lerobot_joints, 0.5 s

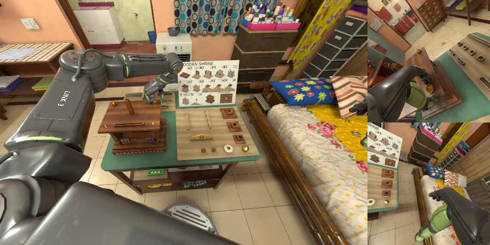R joints 103 73 -67 124 -101 101 -119, 410 -322 1182, 0 0 -100, 96 -26 0, 96, tips 15 -12 123, 21 106 124, 4 106 125, -13 107 122, -28 104 102. L joints 98 32 -112 70 84 -108 149, 537 322 980, 0 0 -100, 41 -91 0, 37, tips 16 -21 124, 24 -73 125, 7 -73 125, -10 -40 66, -21 -39 60. Torso joints 453. Base. Head 18 50. Camera 98 22 1417, 61 20 -77, 31 -95 0
{"right_j1.pos": 102.6, "right_j2.pos": 72.8, "right_j3.pos": -67.1, "right_j4.pos": 123.8, "right_j5.pos": -101.4, "right_j6.pos": 101.0, "right_j7.pos": -119.0, "right_grip.pos": 100, "right_thumb_x.pos": 14.9, "right_thumb_y.pos": -12.0, "right_thumb_z.pos": 123.1, "right_index_x.pos": 21.1, "right_index_y.pos": 105.7, "right_index_z.pos": 124.2, "right_middle_x.pos": 3.9, "right_middle_y.pos": 106.3, "right_middle_z.pos": 125.3, "right_ring_x.pos": -12.5, "right_ring_y.pos": 106.7, "right_ring_z.pos": 121.6, "right_little_x.pos": -28.1, "right_little_y.pos": 104.4, "right_little_z.pos": 102.2, "left_j1.pos": 98.0, "left_j2.pos": 31.6, "left_j3.pos": -111.8, "left_j4.pos": 69.7, "left_j5.pos": 83.7, "left_j6.pos": -108.1, "left_j7.pos": 148.7, "left_grip.pos": 39, "left_thumb_x.pos": 15.5, "left_thumb_y.pos": -20.9, "left_thumb_z.pos": 124.1, "left_index_x.pos": 23.7, "left_index_y.pos": -72.9, "left_index_z.pos": 124.7, "left_middle_x.pos": 6.7, "left_middle_y.pos": -73.1, "left_middle_z.pos": 125.1, "left_ring_x.pos": -9.6, "left_ring_y.pos": -39.9, "left_ring_z.pos": 65.7, "left_little_x.pos": -21.0, "left_little_y.pos": -38.7, "left_little_z.pos": 59.9, "t1.pos": 453.0, "forward.pos": 0.0, "left.pos": 0.0, "turn_left.pos": 0.0, "pan.pos": 18.0, "tilt.pos": 50.1}

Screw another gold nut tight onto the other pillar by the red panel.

{"right_j1.pos": 102.5, "right_j2.pos": 72.8, "right_j3.pos": -67.1, "right_j4.pos": 123.7, "right_j5.pos": -101.4, "right_j6.pos": 100.9, "right_j7.pos": -119.0, "right_grip.pos": 100, "right_thumb_x.pos": 14.9, "right_thumb_y.pos": -12.0, "right_thumb_z.pos": 123.1, "right_index_x.pos": 21.1, "right_index_y.pos": 105.6, "right_index_z.pos": 124.3, "right_middle_x.pos": 3.9, "right_middle_y.pos": 106.3, "right_middle_z.pos": 125.3, "right_ring_x.pos": -12.6, "right_ring_y.pos": 106.7, "right_ring_z.pos": 121.6, "right_little_x.pos": -28.2, "right_little_y.pos": 104.3, "right_little_z.pos": 102.2, "left_j1.pos": 97.9, "left_j2.pos": 31.5, "left_j3.pos": -111.8, "left_j4.pos": 69.4, "left_j5.pos": 83.7, "left_j6.pos": -108.1, "left_j7.pos": 148.5, "left_grip.pos": 23, "left_thumb_x.pos": 14.5, "left_thumb_y.pos": -31.9, "left_thumb_z.pos": 124.2, "left_index_x.pos": 23.7, "left_index_y.pos": -62.9, "left_index_z.pos": 124.7, "left_middle_x.pos": 6.7, "left_middle_y.pos": -61.1, "left_middle_z.pos": 125.1, "left_ring_x.pos": -9.6, "left_ring_y.pos": -40.2, "left_ring_z.pos": 65.1, "left_little_x.pos": -20.7, "left_little_y.pos": -38.6, "left_little_z.pos": 60.0, "t1.pos": 453.0, "forward.pos": 0.0, "left.pos": 0.0, "turn_left.pos": 0.0, "pan.pos": 18.0, "tilt.pos": 50.0}
